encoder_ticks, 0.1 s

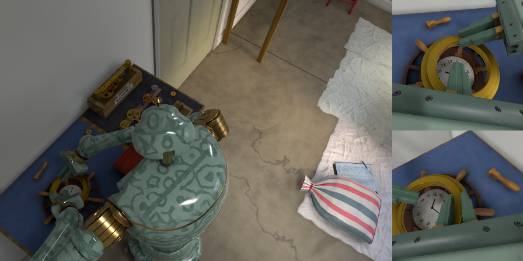R joints 45 -7 -68 63 73 -46 161, 432 231 86, 13 79 -60, 99 -16 0, 15. L joints 24 76 -74 133 152 48 70, 355 264 97, 73 -25 -64, -33 -94 0, 0. Torso joints 461. Base. Camera -204 248 1396, 25 -41 -88, -74 -67 10
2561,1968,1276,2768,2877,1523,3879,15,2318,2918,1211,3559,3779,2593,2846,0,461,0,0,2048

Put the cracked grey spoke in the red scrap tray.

2576,2040,1288,2817,2956,1494,3837,0,2260,3009,1200,3592,3686,2509,2945,32,462,0,0,2048
